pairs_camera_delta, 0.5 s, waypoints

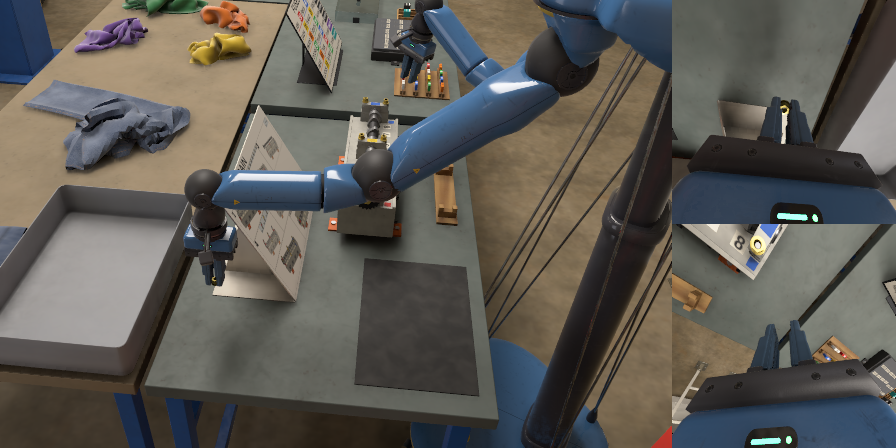R 212 -430 1859, -16 68 71, -69 -59 42, 19. L -249 110 1320, -4 78 63, -99 -10 6, 12. Base. Camera 1057, 4 -78 -63

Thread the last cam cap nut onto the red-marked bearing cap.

R: position x=+0 y=-16 z=-12 | L: position x=+1 y=-16 z=-12 grip=-5 | base forward=+0 left=+0 turn_left=+0.0
